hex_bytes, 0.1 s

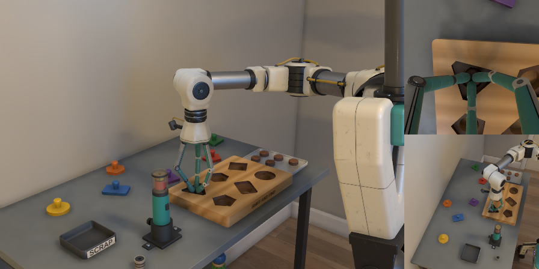R -21 607 1160, -1 100 -1, 92 1 39, 4, tips 0 -9 199, 7 4 200, -7 4 199. Base. Camera 1425, 0 36 93, 100 0 0

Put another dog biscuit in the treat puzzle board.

82B8507BA800800800D1D8007BC7FF83A81F7FE7C68207FD800800800
